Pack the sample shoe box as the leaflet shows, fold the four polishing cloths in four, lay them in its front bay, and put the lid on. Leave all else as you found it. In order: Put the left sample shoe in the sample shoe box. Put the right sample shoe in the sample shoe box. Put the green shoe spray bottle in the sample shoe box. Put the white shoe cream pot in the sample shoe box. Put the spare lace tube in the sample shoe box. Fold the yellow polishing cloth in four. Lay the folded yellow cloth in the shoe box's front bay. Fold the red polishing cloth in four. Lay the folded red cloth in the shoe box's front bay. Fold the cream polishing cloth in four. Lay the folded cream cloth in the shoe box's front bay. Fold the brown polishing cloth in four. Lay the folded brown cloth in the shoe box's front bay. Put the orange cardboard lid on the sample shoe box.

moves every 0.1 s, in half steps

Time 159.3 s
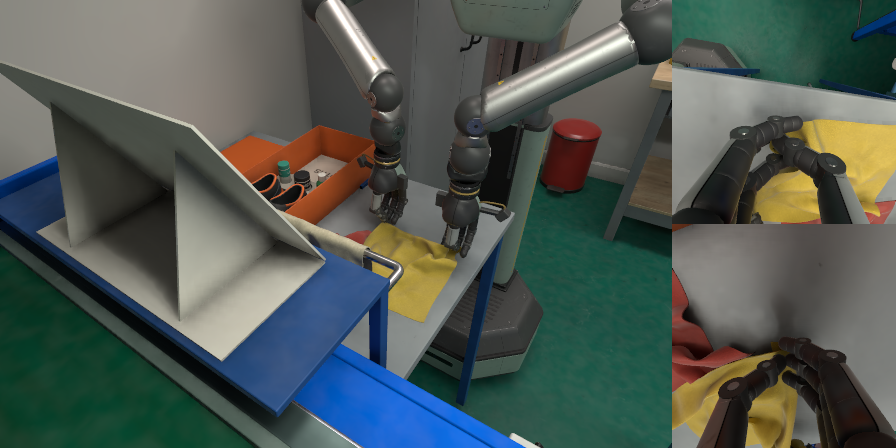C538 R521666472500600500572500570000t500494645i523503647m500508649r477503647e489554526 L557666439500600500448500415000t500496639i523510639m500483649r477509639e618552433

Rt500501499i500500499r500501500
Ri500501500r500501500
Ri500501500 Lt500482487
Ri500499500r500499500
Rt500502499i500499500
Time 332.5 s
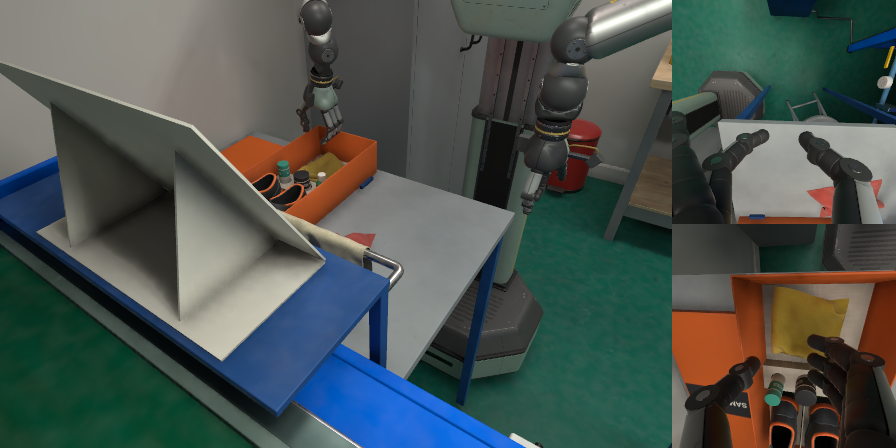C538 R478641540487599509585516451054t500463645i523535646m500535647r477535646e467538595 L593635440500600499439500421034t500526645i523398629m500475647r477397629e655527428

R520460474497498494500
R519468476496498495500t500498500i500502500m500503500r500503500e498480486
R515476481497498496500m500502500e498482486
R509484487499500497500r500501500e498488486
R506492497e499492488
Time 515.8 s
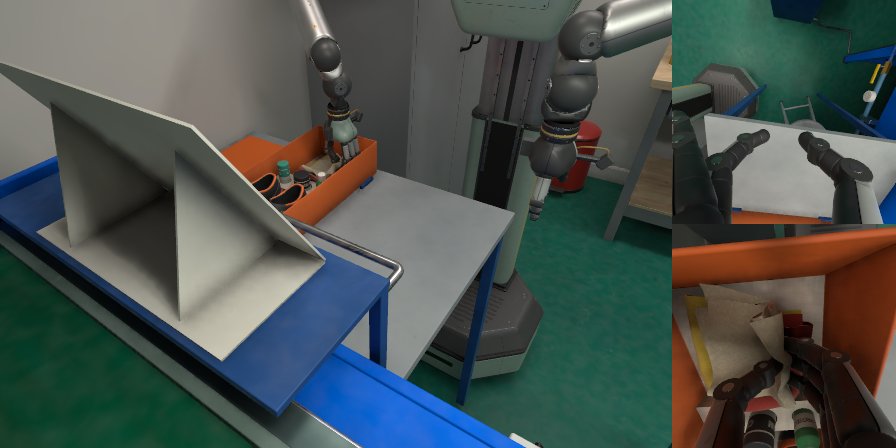C538 R494663530500600499582499442002t500492644i523505645m500511647r477505646e466547585 L591631429501600500449501414033t500526645i523398630m500476647r477397629e658531427

R502498501
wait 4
R502498501501500498500t500502499i500501500m500496498r500501500
R501498503499500497500t500499500i500503501m500498499r500503501
Rt500494501i500508501m500503499r500508501
R501498503498500499500t500496501i500504501m500500499r500504501
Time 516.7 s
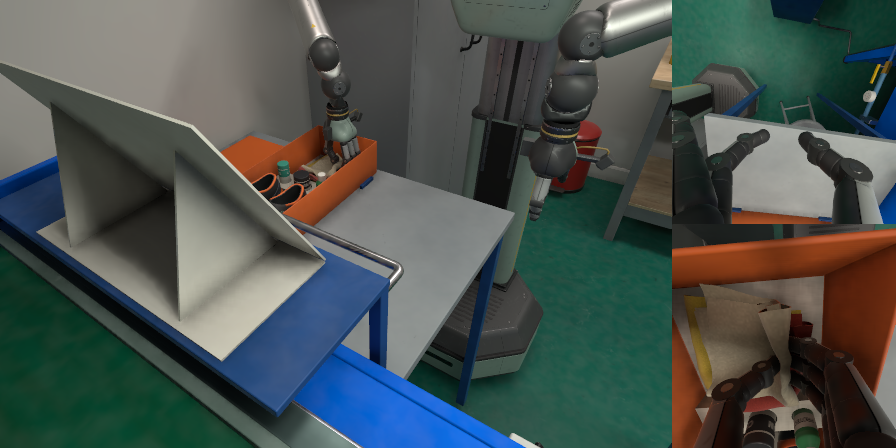C538 R494663530501600499582498443005t500489644i523510646m500511646r477510647e466547585 L591631429501600500449501414033t500526645i523398630m500476647r477397629e658531427

R502498501499500497500t500494501i500506501m500503500r500506500
R502498501499502497500t500498500i500502500m500501500r500502500
Rt500495500i500505500m500504500r500505500
R501498503498500499500t500499500i500502500m500501500r500501500
R501498503497500496500t500496500i500504500m500504500r500504500
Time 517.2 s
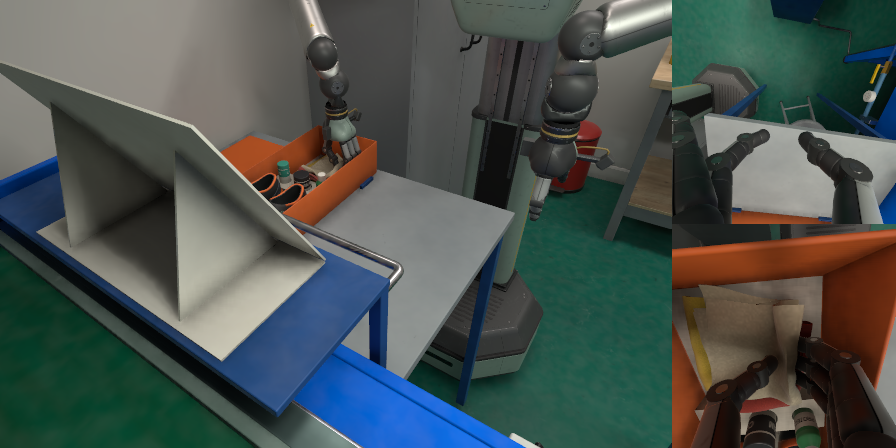C538 R494663530504600498581496442012t500484645i523514647m500514646r477514647e466547587 L591631429501600500449501414033t500526645i523398630m500476647r477397629e658531427

R502498501497500496500t500498500i500502500m500502500r500501500
R502496501497500494500t500495500i500505500m500505500r500505500
R502494501494500490500t500498500i500501500m500502500r500501500
R502492501492500489500t500496500i500504500m500504500r500504500
R503488499491500491500t500498500i500501500m500501500r500502500
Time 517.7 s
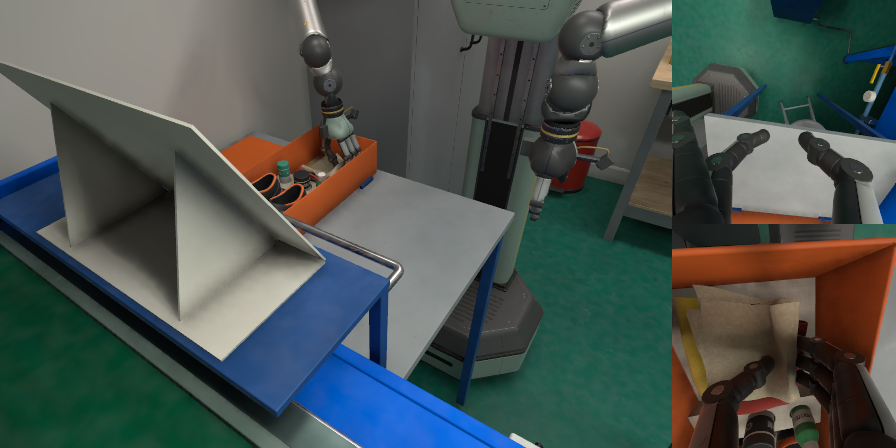C538 R494662530511599493581487442021t500480645i523519647m500519646r477518647e467547592 L591631429501600500449501414033t500526645i523398630m500476647r477397629e658531427

R505482498493500492500t500495500i500505500m500504500r500505500
R505476498495500493500t500493500i500507500m500507500r500507500
R505466498497500494500t500490500i500510500m500510500r500510500
R504458500497500496500t500490500i500510500m500510500r500510500
R504458502501500503500
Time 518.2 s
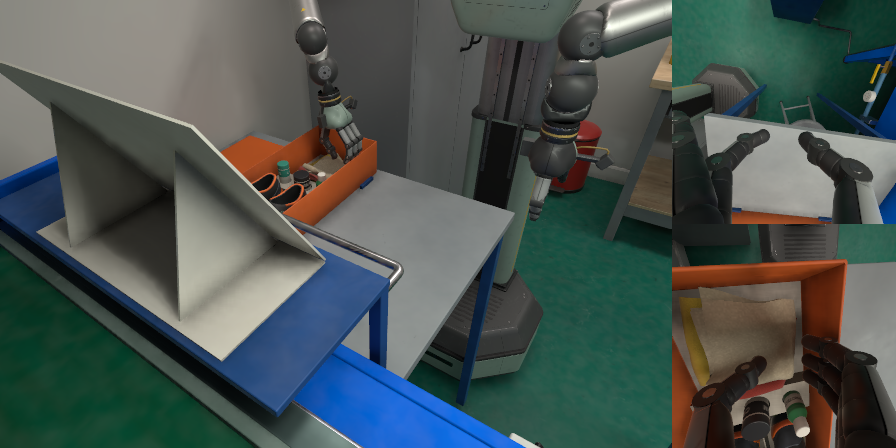C538 R495653529516598489580481443042t500469645i523530647m500529646r477530647e468544599 L591631429501600500449501414033t500526645i523398630m500476647r477397629e658531427

R501460503505500507500
R497460501507500508500
R495462502507500508500
R492464503507500508500e496480487
R493468505505500507500e497482485
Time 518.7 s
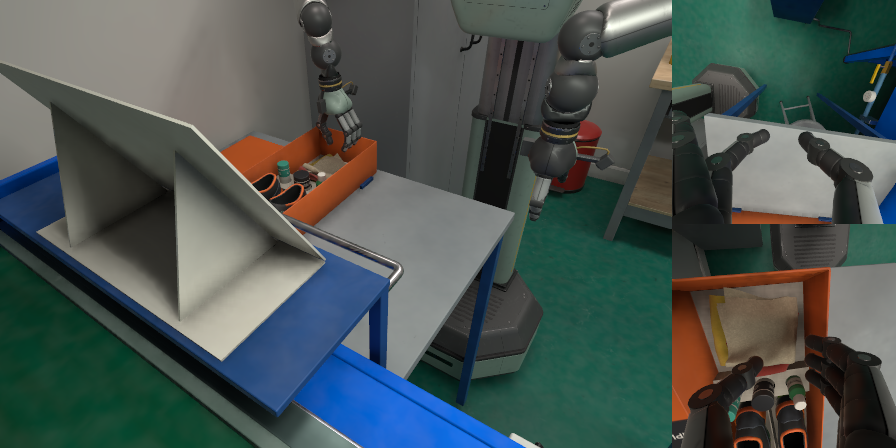C538 R493643530509599494581490442047t500467645i523532647m500532646r477532647e467540598 L591631429501600500449501414033t500526645i523398630m500476647r477397629e658531427

R493476505503500506500
R495484504504500505500
R498490504
hold
hold
hold
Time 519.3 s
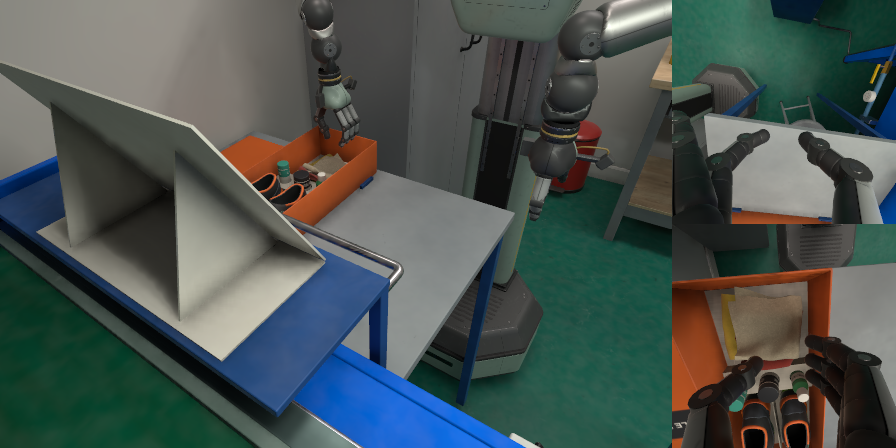C538 R491641530506600497581493442047t500467645i523532647m500532646r477532647e467538597 L591631429501600500449501414033t500526645i523398630m500476647r477397629e658531427

R496488495499500502500i500499500r500499500 L499498497497498501500
R489476490497500505500t500502500i500498500m500499500r500498500 L492496494496494503500
R482464482496500507500i500499500r500499500 L486494488498492504500
R474454475496500507500t500506499i500497500m500497500r500497500 L483494485496490503500
R468448470495500509500t500503500i500497500r500497500 L478494482495488504500
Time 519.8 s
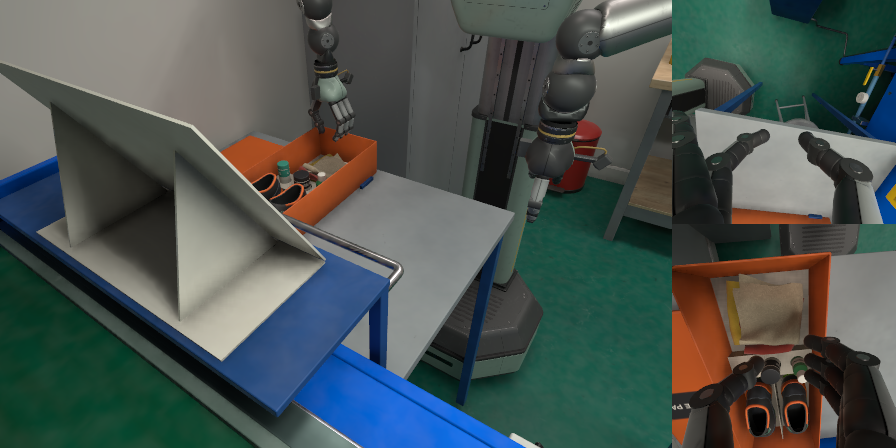C538 R487634526502600494581495442044t500469645i523531647m500531646r477531647e467536597 L588630426499600498454498411033t500526645i523398630m500476647r477397629e656531427

R465444468495500509500t500504500i500495500m500495500r500495500 L473492482495488506500
R465446468495500509500t500503500i500495500m500495500r500495500 L473492482493488505500
R462448464493500510500i500499500m500499500r500499500 L474492480493486505500
R461454462492500511500t500506498i500497499m500498499r500497499e499476484 L473492479496486507500
R460456461492500511500t500503500i500497500m500498500r500497500 L470492480499486511500t500501500m500499500
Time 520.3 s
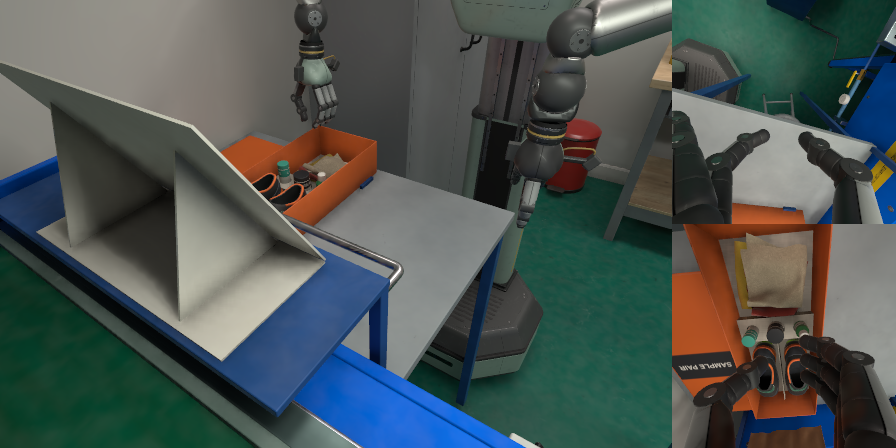C538 R476620516493599488582499442035t500474645i523526646m500526646r477526647e467530594 L580628420494600493466491406033t500526645i523398630m500476647r477397629e652531427

R460458461489500512500t500504500i500495500m500496500r500495500 L470492480502488514500
R458458460486500510500t500503501 L472490481505488516500m500499500
R456458459483500511500t500504500i500495500m500496500r500495500 L471490482507488517500t500501500m500499500
R456458459483500511500t500504500i500495500m500496500r500495500 L470490484506486519500t500501500m500499500
R454460458483500511500t500504500i500495500m500496500r500495500 L468490483506486519500t500502500m500499500
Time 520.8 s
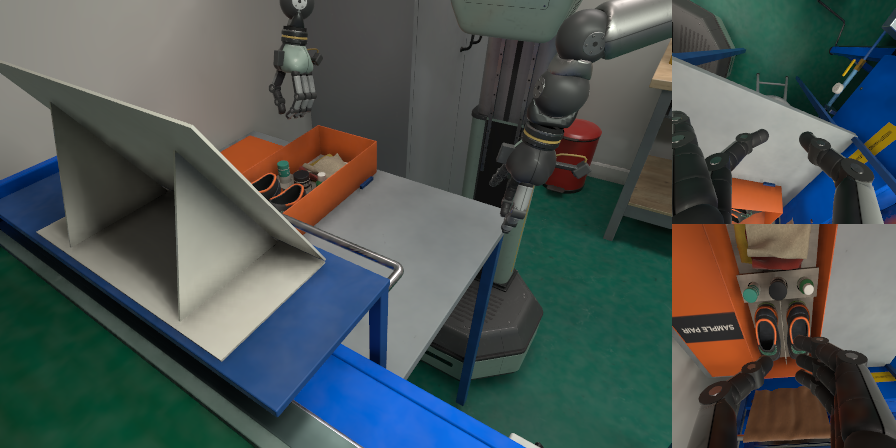C538 R463609504483595475582500442024t500479645i523519646m500521646r477519647e467528594 L570626415480598495479491403035t500527645i523398630m500475647r477397629e654533427

R453462455485500512500t500504500i500495500m500496500r500495500 L467490481506488519500t500501500
R452464454485500512500t500504500i500496500m500496500e500488487 L466490482506488519500t500501500m500498500
R453466453482500513500t500504500i500496500m500496500r500496500 L465490481506486519500t500501500m500499500
R453470453482500513500t500504500i500497500m500496500r500497500 L465490481506486519500t500502500m500498500e498508499
R452474454485500512500t500504500i500496500m500496500r500496500 L465494481506488519500t500501500m500499500
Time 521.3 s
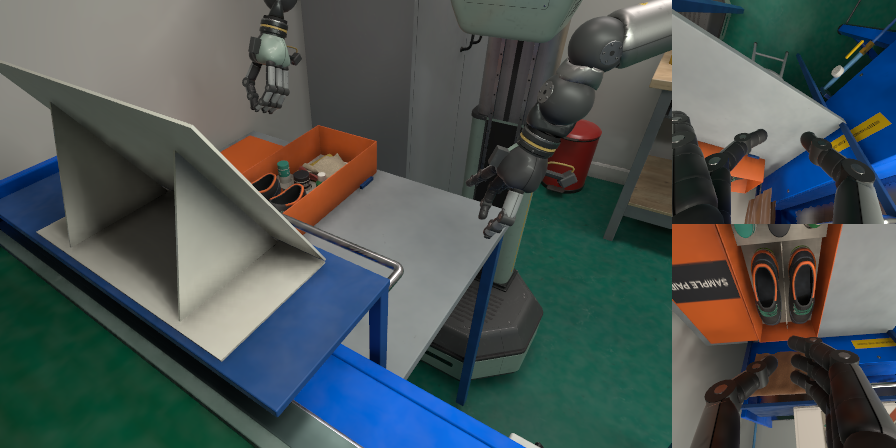C538 R449600491473588461582500442013t500484645i523513647m500515646r477513647e467526592 L560624409464593498493495400038t500529645i523398630m500473647r477397629e656536427

R452478454485500512500t500504500m500496500r500496500 L463494481506488519500t500502500m500499500
R453484453483500511500t500504500i500496500m500496500r500496500 L461496480506488519500t500501500
R453490451483500511500t500504500i500495500m500496500r500495500 L461496475504486518500t500502500m500498500
R453494451486500510500t500504500i500495500m500496500r500495500 L462498473501486519500t500501500m500499500
R453500453488500510500t500504500i500495500m500496500r500496500 L458498472499486520500t500502500m500498500
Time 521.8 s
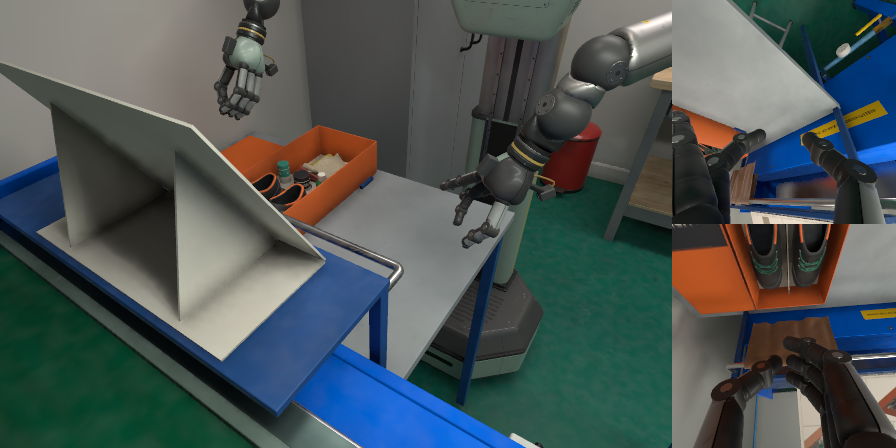C538 R435596477464579450582500442002t500490645i523507647m500509646r477507647e467527587 L548623403449586496506499400042t500530645i523398630m500471647r477397629e654541427

R453502451488500510500t500504500i500497500m500496500r500497500 L459500470496486521500t500501500
R454506449489500508500t500502500i500499500m500498500r500499500 L456500468496484521500t500502500m500498500
R453508451489500508500t500503499i500498499r500497499 L455500465496484521500t500501500
R454512449489500508500t500506497i500496498m500497498r500496498e503512452 L451502463496486521500t500502500m500498500
R456516450489500508500e503514447 L452502462496486521500t500501500m500499500e468528501
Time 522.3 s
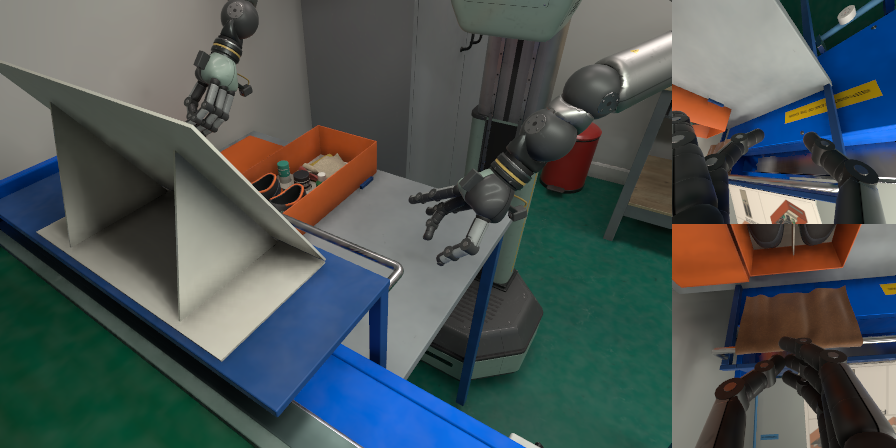C538 R421599462459571443582501442000t500493644i523503646m500508647r477503646e466531577 L534624393435575486520499402045t500532645i523398630m500469647r477397629e650548427

R458516451490500506500t500503499i500499500m500498499r500499500e504520448 L454502463496486521500t500502500m500498500e465524502
R463516458490500506500t500501500r500501501e505518451 L459500465495488518500m500499500
R471516469493500505500e506520458 L470504475498490512500t500502500m500498500
R482510479495500504500 L480500483497492510500
R492504489496500503500 L490498493
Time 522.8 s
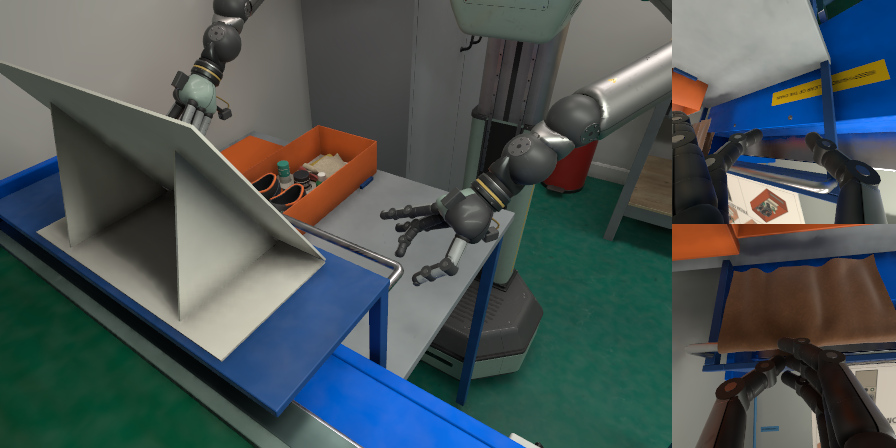C538 R411603451456565438582501442000t500493644i523502646m500508646r477502646e467535567 L524625384428565477530500405049t500534645i523398630m500467647r477397629e644554428

L500498500
Rt500502499
hold
hold
hold
hold
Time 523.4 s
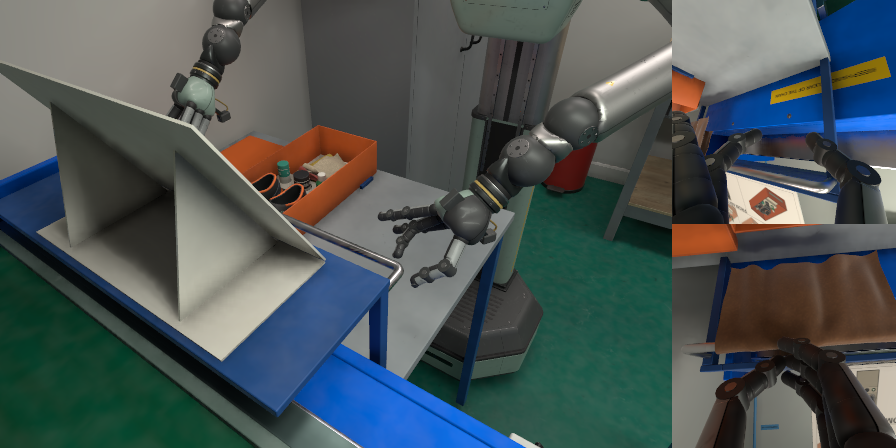C538 R411604451455564437582500442000t500493644i523502646m500508647r477502646e468536566 L523625384427565476531500405050t500534645i523398630m500467647r477397629e643554428

hold
L504498500
hold
hold
hold
R499502497
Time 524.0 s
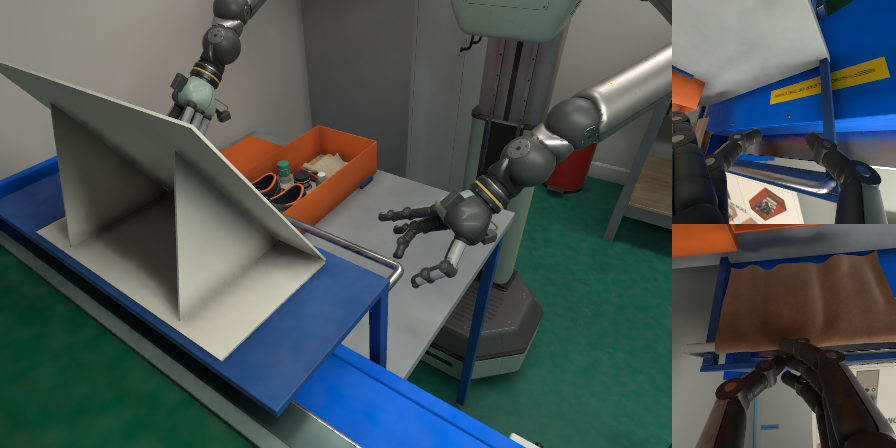C538 R411604451455564437582500442000t500493644i523502646m500508647r477502646e468536566 L523625383427565476530500405050t500534645i523398630m500467647r477397629e643554428

R497506494
R497508494
R497506494501502498500
L504496502
R503498499500500500500
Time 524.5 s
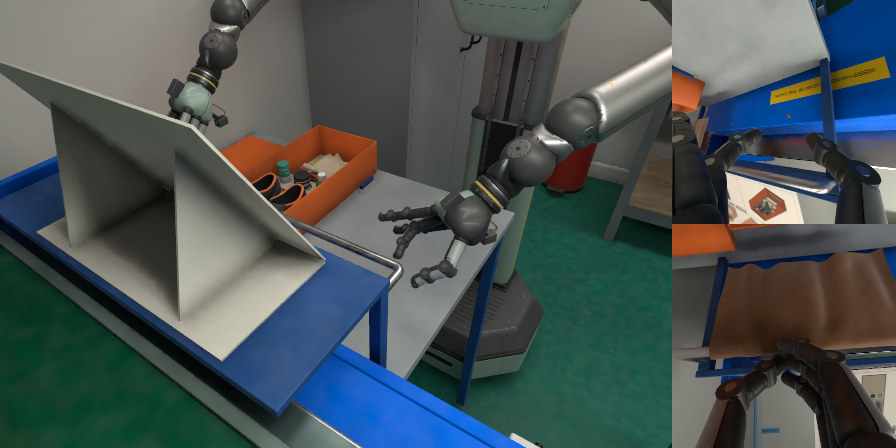C538 R409606449456565438581500442000t500493644i523502646m500508647r477502646e468537563 L523625383427565476530500405050t500534645i523398630m500467647r477397629e644554428

hold
hold
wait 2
R502500501
hold
R502498501
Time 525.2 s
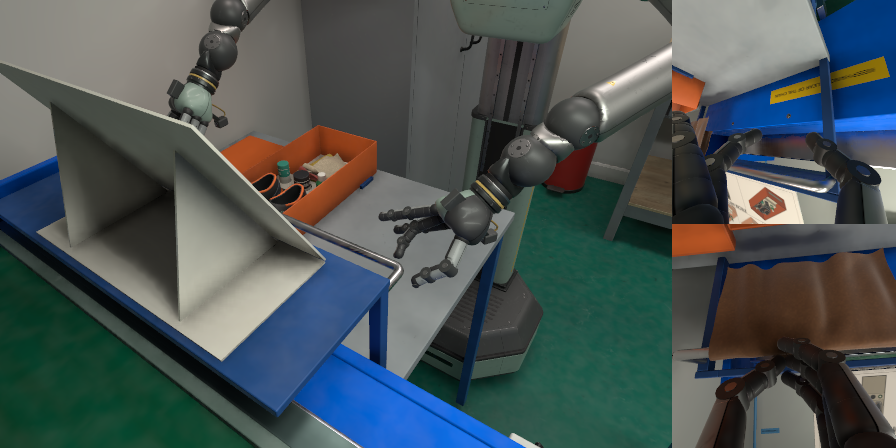C538 R409606449456564438581500442000t500493644i523502646m500508647r477502646e468537563 L524625383427565476530500405050t500534645i523398630m500467647r477397629e644554428

hold
R502498501
hold
R502498501
R502498501
R502498501
R502498501
R502498501
R503500499
Rt500503499i500499500m500497499r500499499
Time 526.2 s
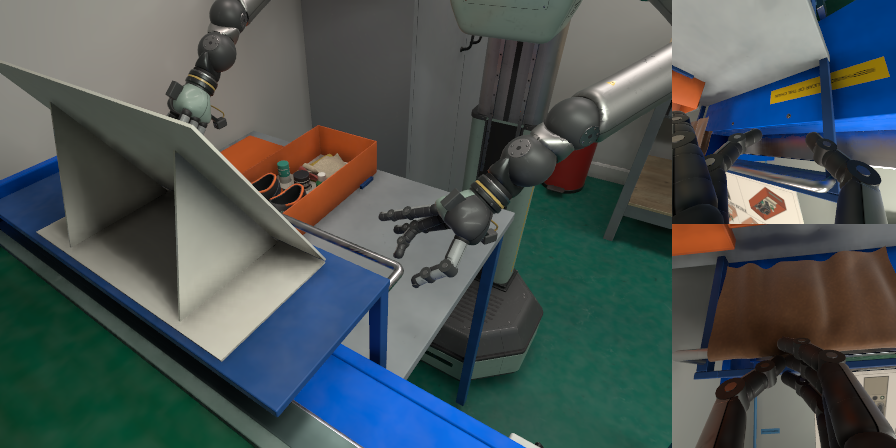C538 R409607448456564438581500442000t500493644i523502646m500508647r477502646e468537562 L524625383427565476530500405050t500534645i523398630m500467647r477397629e644554428

Rt500505498i500498499m500496499r500498499
R502498501
hold
Rm500495498r500499500
hold
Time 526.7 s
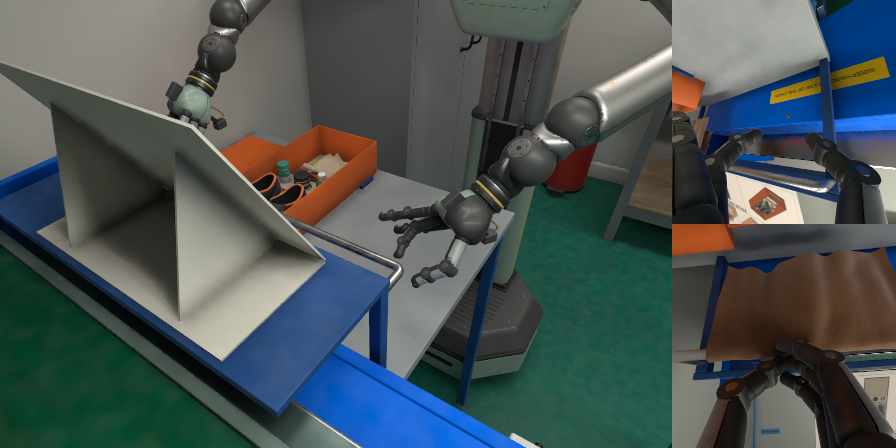C538 R408607448456564438581500442000t500494644i523501645m500508647r477500645e469538562 L524625383427565476530500405050t500534645i523398630m500467647r477397629e644554428

hold
hold
R504498500
R508498497
R512498495
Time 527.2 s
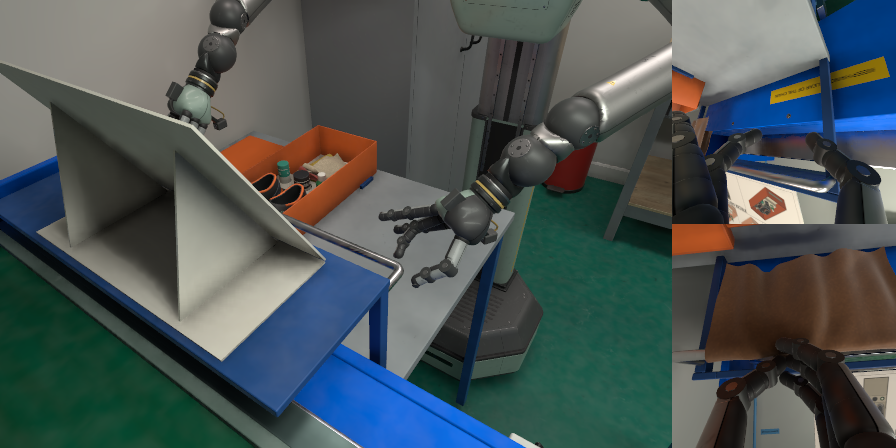C538 R409607448456564438581500442000t500494644i523500645m500508647r477500645e469538561 L524625383427565476530500405050t500534645i523398630m500467647r477397629e644554428

R515498492t500502499i500501500m500496499r500501500
R519498490t500501500i500501501
R523498487m500497499
R524500483
R527500483t500502499
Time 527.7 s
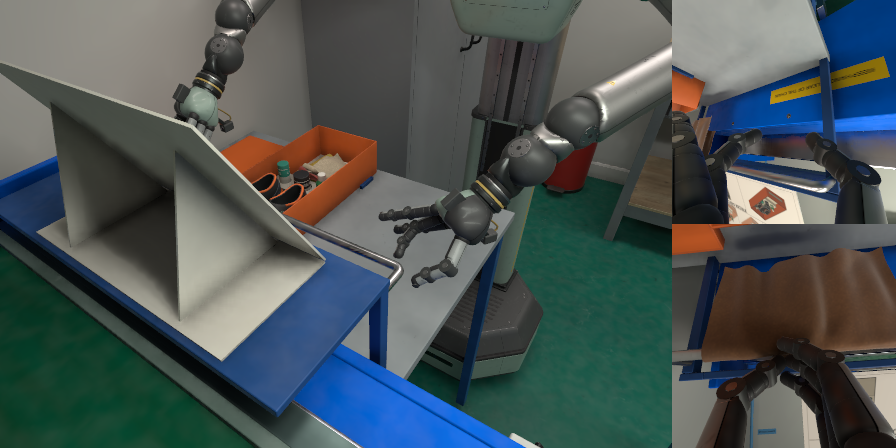C538 R414607444456564438581500442000t500493645i523502646m500508647r477501645e469538559 L524625383427565476530500405050t500534645i523398630m500467647r477397629e644554428

R529500484
R529500484t500503499m500496499
R529500484i500499499
R529500484t500504498r500499500
R527500483t500505498m500495498
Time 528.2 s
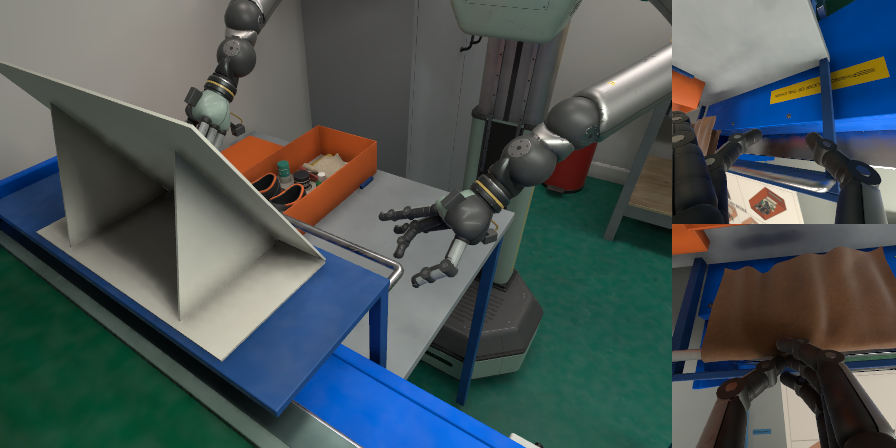C538 R421607439455564438581500442000t500494645i523501645m500508647r477501645e470538556 L524625383427565476530500405050t500534645i523398630m500467647r477397629e644554428

R527500483i500499500
R523500487t500505498r500499500
hold
hold
hold
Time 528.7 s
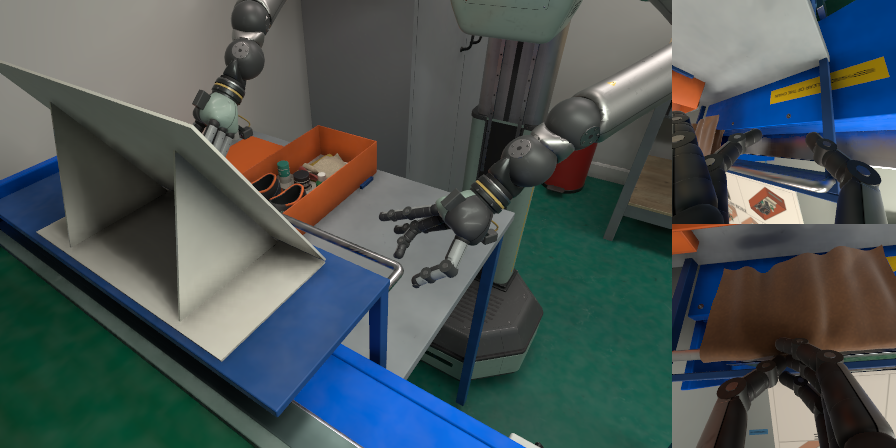C538 R425607436455564438581500442000t500494644i523500645m500508647r477500645e471538554 L524625383427565476530500405050t500534645i523398630m500467647r477397629e644554428

hold
hold
hold
hold
hold
